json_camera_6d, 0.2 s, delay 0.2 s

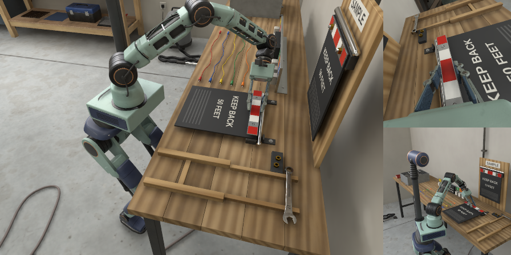R 270 -87 1118, -18 98 -8, -97 -16 19, 39. Base. Camera 750, -1 -74 -67
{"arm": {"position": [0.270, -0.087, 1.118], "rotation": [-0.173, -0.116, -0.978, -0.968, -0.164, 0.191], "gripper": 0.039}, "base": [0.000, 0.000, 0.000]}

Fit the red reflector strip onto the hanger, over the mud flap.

{"arm": {"position": [0.270, -0.081, 1.123], "rotation": [-0.174, -0.117, -0.978, -0.968, -0.164, 0.192], "gripper": 0.028}, "base": [0.000, 0.000, 0.000]}
